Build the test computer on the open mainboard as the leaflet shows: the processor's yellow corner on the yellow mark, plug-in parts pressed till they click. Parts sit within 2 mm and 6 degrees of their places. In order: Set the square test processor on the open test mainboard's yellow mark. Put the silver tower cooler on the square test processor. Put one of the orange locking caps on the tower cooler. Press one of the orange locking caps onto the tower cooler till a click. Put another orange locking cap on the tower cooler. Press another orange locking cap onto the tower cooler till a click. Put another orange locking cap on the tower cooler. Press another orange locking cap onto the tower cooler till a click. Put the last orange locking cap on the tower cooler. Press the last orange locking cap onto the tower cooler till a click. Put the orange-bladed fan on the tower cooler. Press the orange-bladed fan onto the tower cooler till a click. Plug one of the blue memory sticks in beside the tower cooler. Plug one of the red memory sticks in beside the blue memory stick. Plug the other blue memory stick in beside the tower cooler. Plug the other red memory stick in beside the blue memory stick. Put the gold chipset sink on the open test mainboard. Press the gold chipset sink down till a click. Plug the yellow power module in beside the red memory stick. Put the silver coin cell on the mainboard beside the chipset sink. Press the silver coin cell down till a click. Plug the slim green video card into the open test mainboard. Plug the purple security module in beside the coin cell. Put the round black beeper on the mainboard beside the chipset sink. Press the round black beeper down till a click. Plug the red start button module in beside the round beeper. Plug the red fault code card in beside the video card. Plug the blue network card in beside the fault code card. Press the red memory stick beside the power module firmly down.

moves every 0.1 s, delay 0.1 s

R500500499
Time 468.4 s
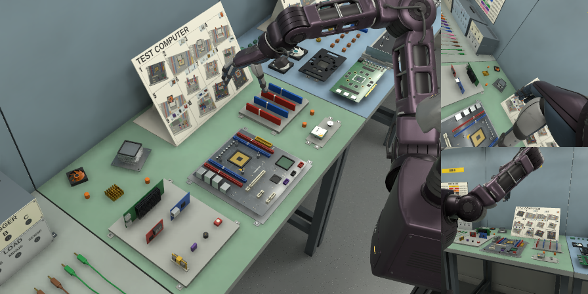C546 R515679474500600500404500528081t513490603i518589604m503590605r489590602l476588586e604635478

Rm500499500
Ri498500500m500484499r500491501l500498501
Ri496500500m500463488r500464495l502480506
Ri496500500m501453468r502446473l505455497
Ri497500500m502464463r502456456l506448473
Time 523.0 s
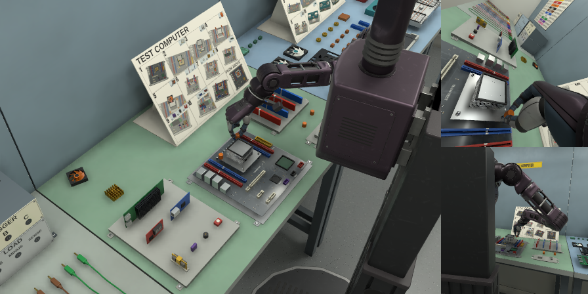C546 R513746500500600500407500463002t513529604i513550605m506537553r491535547l482535543e600702520

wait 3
R499500499
hold
hold
R499500500
hold
hold
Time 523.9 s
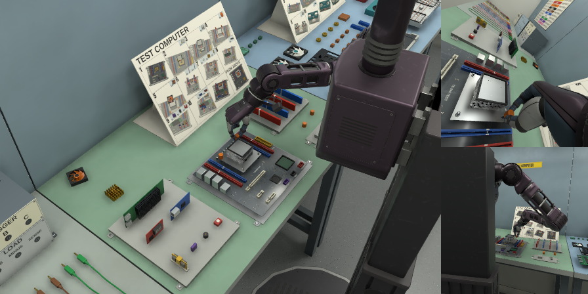C546 R513746500500600500407500463002t513529604i513550605m506537553r491535547l482535543e599702520

R500501499
R500503499
R500504499
R500505499
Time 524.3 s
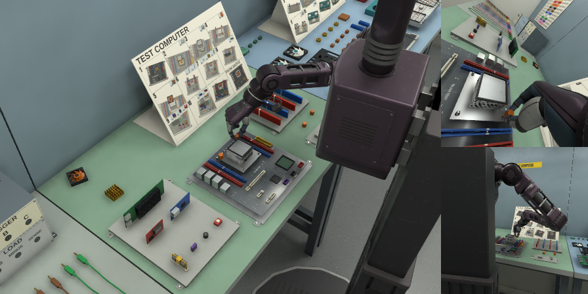C546 R513747500500600500407500463002t513529604i513550605m506537553r491535547l482535543e599702520

R500504499
R500504499
R500503499
R500503499
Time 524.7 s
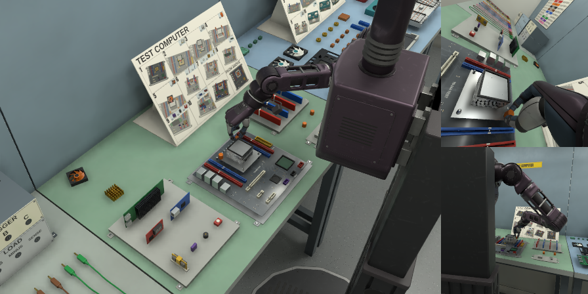C546 R513749501500600500407500463002t513529604i513550605m506537553r491535547l482535543e599703519

hold
hold
hold
R500502499
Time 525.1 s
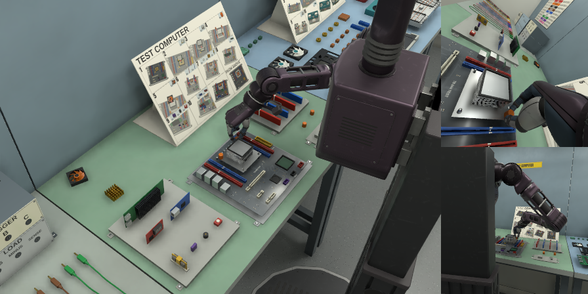C546 R513750500500600500407500463002t513529604i513551605m506537553r491535547l482535543e599703519

R500504499
hold
hold
hold
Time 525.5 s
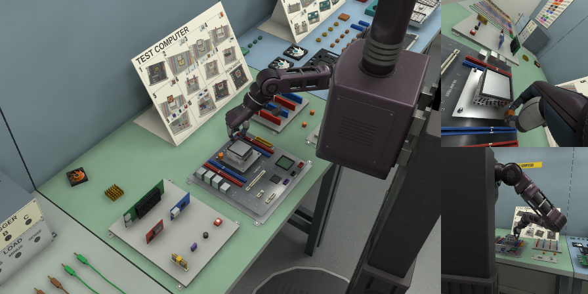C546 R513751500500600500407500463002t513529604i513550605m506537553r491535547l482535543e600703519

Rt501506498i501494498
Rt500499500i500499500
Rt500498500i500502500
Rt500496500i500504500
Rt500494500i500506500m500500502r500500501l500500501
Ri499505500m500499504r500500503l500499503
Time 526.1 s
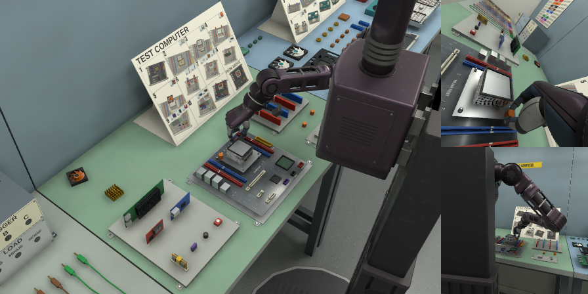C546 R513751500500600500407500463006t513527604i513553606m506537553r491535547l482535543e600703519

Ri499502500m500500505r500499503
Rm500500505r500499506l501498504
R499498499m499500505r500499504l500500503
R499494499t499500500r500500504
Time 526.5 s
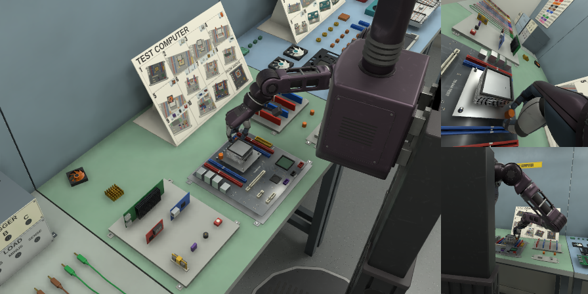C546 R513751500500600500407500463012t513522604i513557606m506537559r491534552l482533547e600703519

R499491499m500500503l500500501
R499491499
R500494499m500500501r500500501
R500497499l500500501
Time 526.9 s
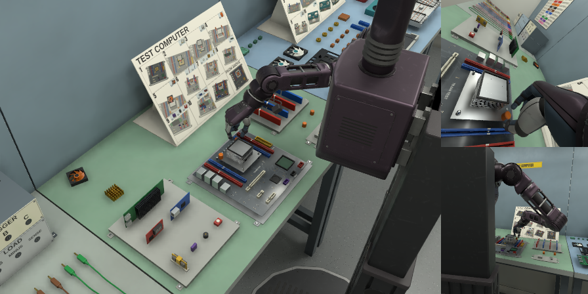C546 R513748500500600500407500463012t512522605i513557606m506537562r491534555l482533549e599703519

R500499499
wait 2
Rt500505500i500494500l501499501
hold
Rt500505500i500494500
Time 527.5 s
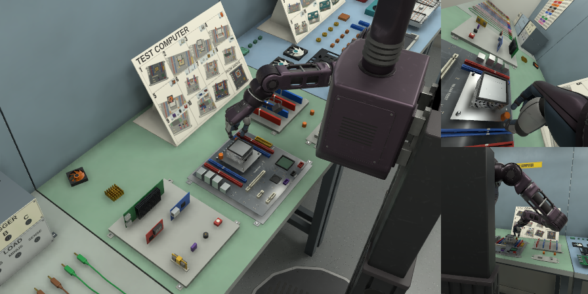C546 R513747500500600500407500463009t512524605i513554606m505537562r491534556l482533550e599702520

Rt500505500i501493500
Rt500504500i501494500
Rt500505500i501493500
Rt500505500i501494499
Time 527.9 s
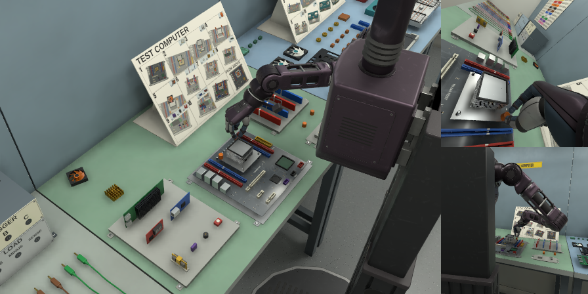C546 R513747500500600500407500463000t512529605i514547606m505537562r491534556l482533550e599702520

Rt500505500
R499501499t500505500
R499504499t500503499i500496499l500500499
R500506499t501509496i502490496m500500499r500500498l500500498
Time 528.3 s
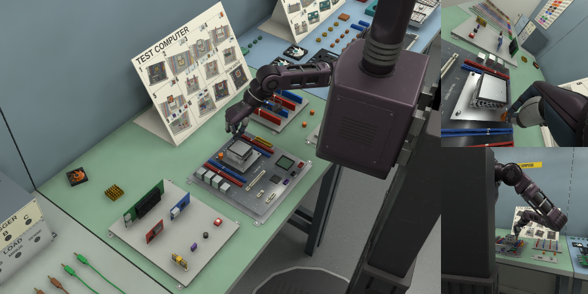C546 R513748500500600500407500463000t512533605i514543606m505537562r491534556l482533550e599702520

R500506499t501505498i501493498m500500497
R500508499t501508497i501491496r500500497l501500498
R500511499i501491497m500500497
R500513500r500500498l500501498
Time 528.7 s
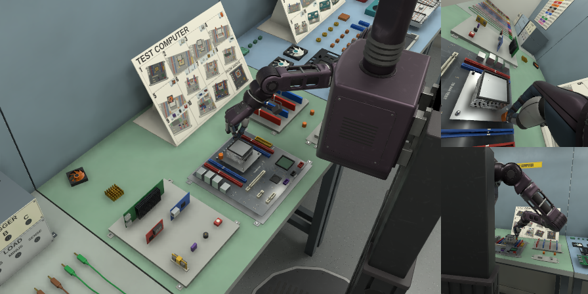C546 R513748500499600500407499463000t512534604i514542605m505537560r491534553l482533548e599703519

R500515500
R500516500r500501499
hold
hold
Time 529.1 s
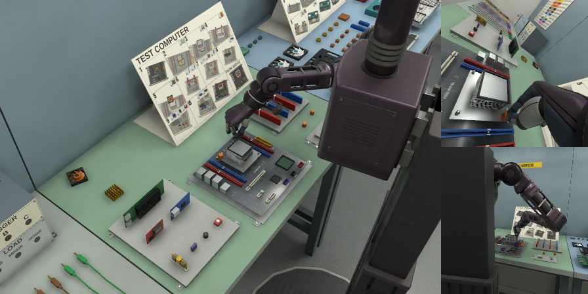C546 R513749500498600500407498463000t512534604i514542605m505537558r492534552l482534547e599703519

R501509500
R501502499t501503499i500498499m500500501r500500501l501500501
R501498499t501493500i499509500m500500503r500499502l500500501
R503494500500499499500t500486500i498517500m500500504r500499503
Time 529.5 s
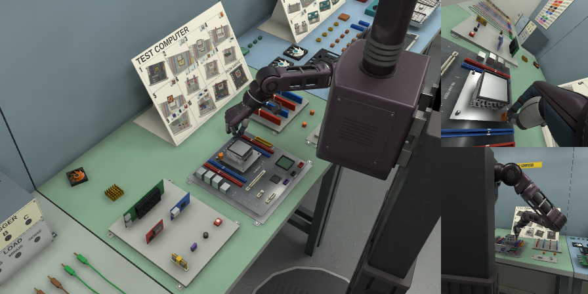C546 R513749500500600500407500463000t512534604i514542605m505537559r492535552l482534547e599703519

R511491506500496500500t501486501i499517500l500500501
R522489513500492500500i499512500r500500502l500500501
R537494522500486500500t500496500l500500501e529464520
R548499529500480500500l500500501e533455520
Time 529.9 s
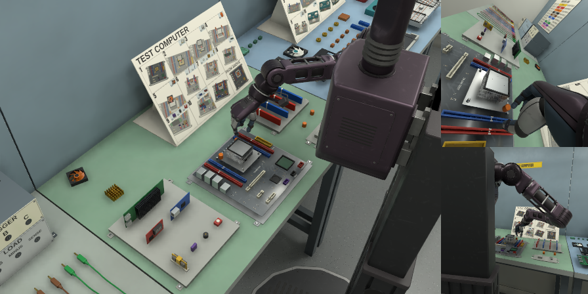C546 R519745504500600500410500456015t513520605i513559605m505537562r492534555l482534548e603698523

R554502533500475500500e529452518
R555502534500471499500
R555502534500470499500l501500501
R555501534500469500500
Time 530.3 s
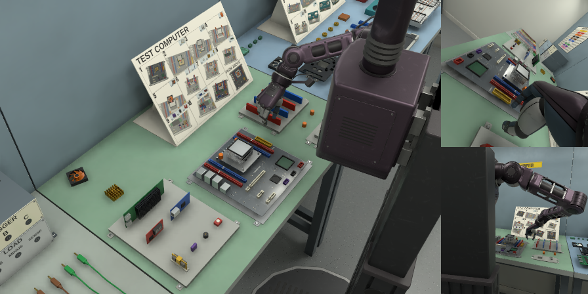C546 R539746516500600500428500430016t513520604i513560605m505537562r492534555l482533549e615679530

R556501535500469500500
R556502534500471499500l500499501
R553502532500475499500
R548503528500479499500
